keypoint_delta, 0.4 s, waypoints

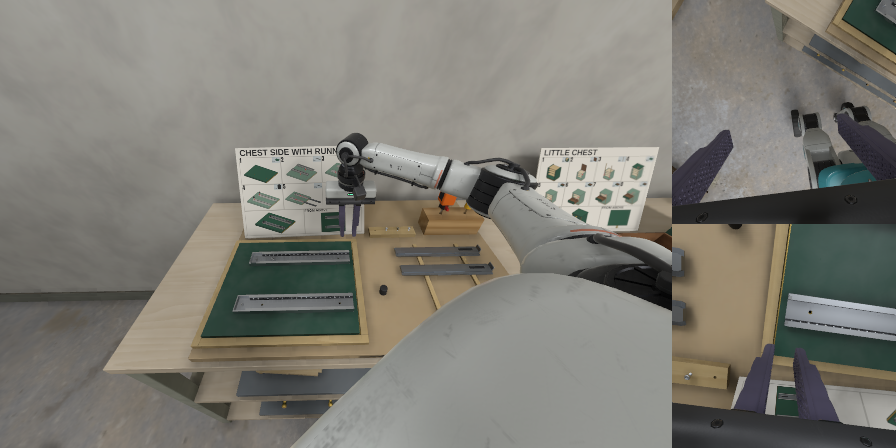R 37 469 501, 0 100 0, -100 0 -2, 24. L -349 215 -32, 0 100 0, 78 0 63, 128. Base. Head -39 41. Camera 1361, 0 66 75, 100 0 0

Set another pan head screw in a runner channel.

R632511543502500499502501499 L500500500500500500500500500 B500500500
